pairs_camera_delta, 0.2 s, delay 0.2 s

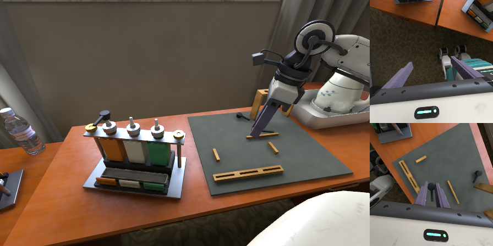R 218 21 489, -16 75 65, 45 -53 72, 24. L -367 101 -24, 0 79 61, 83 -34 45, 128. Base. Head -34 37. Camera 432, 0 -79 -61

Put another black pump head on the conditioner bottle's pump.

R: position x=-110 y=-17 z=+5 rotation rx=+0.7 ry=+28.5 rz=+19.8 grip=-24 | L: position x=+0 y=+0 z=+0 rotation rx=+0.0 ry=+0.0 rz=-0.1 | base forward=+0 left=+0 turn_left=+0.0 | head pan=+0.1 tilt=+0.0
